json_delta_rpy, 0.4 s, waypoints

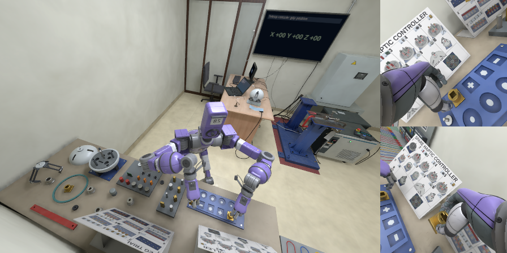R 531 -191 237, 0 0 -100, 100 -1 0, 28, tips 15 25 124, 24 68 125, 7 68 125, -10 43 56. L 583 62 100, 0 -1 -100, -75 67 -1, 44, tips 15 -17 124, 24 -77 126, 6 -76 125, -10 -42 61. Base. Camera 835 -315 1000, -75 19 -63, 19 98 6

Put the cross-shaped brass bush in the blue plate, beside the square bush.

{"right": {"position": {"x": 8.4, "y": 74.7, "z": -47.7}, "grip": 0.14, "thumb": {"thumb_x": 2.1, "thumb_y": 20.0, "thumb_z": -6.0}, "index": {"index_x": -1.9, "index_y": -11.2, "index_z": -2.3}, "middle": {"middle_x": -0.2, "middle_y": -9.2, "middle_z": -3.2}, "ring": {"ring_x": 0.0, "ring_y": 0.1, "ring_z": 0.0}}, "left": {"position": {"x": -19.8, "y": 51.3, "z": 56.4}, "rotation": {"roll": 0.2, "pitch": 0.1, "yaw": 15.7}, "grip": 0.56, "thumb": {"thumb_x": 0.0, "thumb_y": 5.1, "thumb_z": 0.0}, "index": {"index_x": 0.0, "index_y": -3.6, "index_z": 0.0}, "middle": {"middle_x": 0.0, "middle_y": -4.9, "middle_z": 0.0}, "ring": {"ring_x": 0.0, "ring_y": 1.1, "ring_z": 4.0}}, "base": {"forward": 0.0, "left": -0.2, "turn_left": 0.0}}
